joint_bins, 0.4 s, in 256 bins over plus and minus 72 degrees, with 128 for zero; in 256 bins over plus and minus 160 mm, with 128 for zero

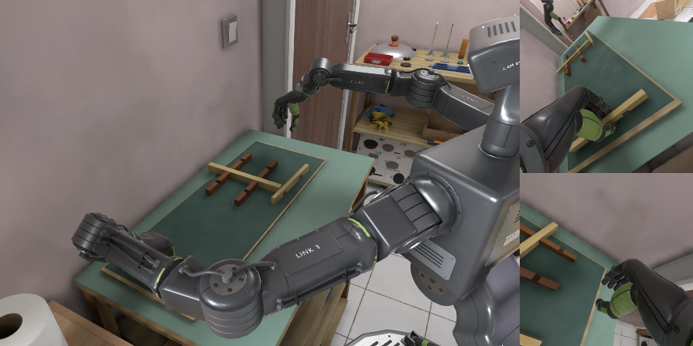R joints 95 7 -89 52 -101 61 -154, 665 11 118, -2 1 -100, 92 39 -1, 30, tips 16 25 124, 21 70 125, 4 70 125, -12 70 122, -27 72 110. L joints 27 84 -25 64 121 -90 -91, 362 570 30, -1 0 -100, -39 92 1, 12, tips 16 -32 124, 21 -59 126, 4 -59 126, -12 -62 121, -28 -61 110. Torso joints 304. Base. Camera -265 699 703, 70 -44 -56, -54 -84 -1

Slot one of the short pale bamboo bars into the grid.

128 128 128 128 128 128 128 80 128 128 128 128 128 128 128 128 128 128 128 128 128 128 128 128 128 128 128 128 128 128 0 128 125 127 128 131 127 128 129 128 128 136 128 128 134 128 128 128 128 128
